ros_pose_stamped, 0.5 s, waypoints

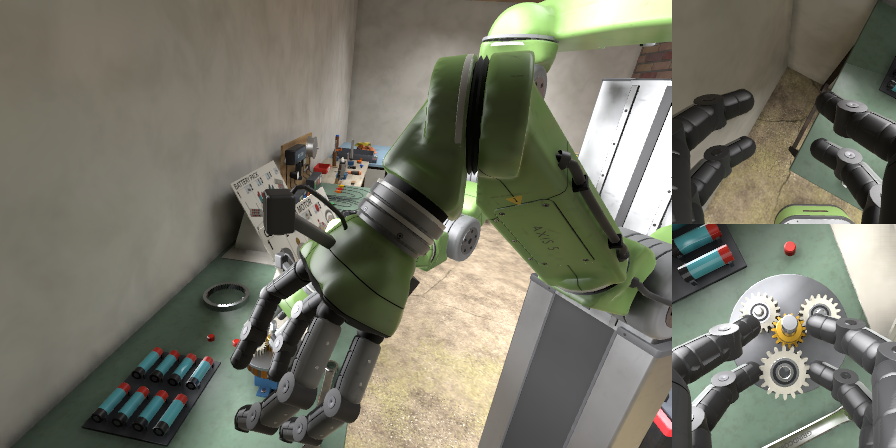R 546 -146 127, 31 -42 -85, -81 -59 0, 29, tips 18 -23 147, 18 22 146, -18 24 147, -18 -24 147. L 621 199 347, 57 0 -82, 0 -100 0, 39, tips 19 28 146, 18 -28 147, -18 -28 147, -18 28 146. Base. Camera 652 404 564, -32 -87 -36, -94 32 8
right_pose: {position: {x: 0.5455, y: -0.1458, z: 0.1274}, orientation: {x: 0.858, y: -0.435, z: 0.243, w: 0.124}}
right_gripper: {position: 0.0289}
right_thumb: {thumb_x: 0.0184, thumb_y: -0.0225, thumb_z: 0.1467}
right_index: {index_x: 0.0184, index_y: 0.0224, index_z: 0.1465}
right_middle: {middle_x: -0.0184, middle_y: 0.0243, middle_z: 0.1470}
right_ring: {ring_x: -0.0184, ring_y: -0.0242, ring_z: 0.1470}
left_pose: {position: {x: 0.6205, y: 0.1987, z: 0.3466}, orientation: {x: 0.955, y: 0.001, z: 0.297, w: 0.001}}
left_gripper: {position: 0.0395}
left_thumb: {thumb_x: 0.0185, thumb_y: 0.0278, thumb_z: 0.1463}
left_index: {index_x: 0.0184, index_y: -0.0277, index_z: 0.1468}
left_middle: {middle_x: -0.0184, middle_y: -0.0281, middle_z: 0.1466}
left_ring: {ring_x: -0.0184, ring_y: 0.0276, ring_z: 0.1462}
base: {forward: 0.0000, left: 0.0000, turn_left: 0.000}

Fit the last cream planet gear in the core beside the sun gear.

right_pose: {position: {x: 0.5454, y: -0.1469, z: 0.1165}, orientation: {x: 0.858, y: -0.434, z: 0.246, w: 0.122}}
right_gripper: {position: 0.0292}
right_thumb: {thumb_x: 0.0184, thumb_y: -0.0223, thumb_z: 0.1469}
right_index: {index_x: 0.0184, index_y: 0.0226, index_z: 0.1466}
right_middle: {middle_x: -0.0184, middle_y: 0.0012, middle_z: 0.1389}
right_ring: {ring_x: -0.0184, ring_y: -0.0012, ring_z: 0.1389}
left_pose: {position: {x: 0.6204, y: 0.1982, z: 0.3468}, orientation: {x: 0.956, y: 0.003, z: 0.293, w: 0.002}}
left_index: {index_x: 0.0184, index_y: -0.0276, index_z: 0.1468}
left_middle: {middle_x: -0.0184, middle_y: -0.0280, middle_z: 0.1472}
left_ring: {ring_x: -0.0184, ring_y: 0.0279, ring_z: 0.1462}
base: {forward: -0.0001, left: -0.0003, turn_left: 0.000}
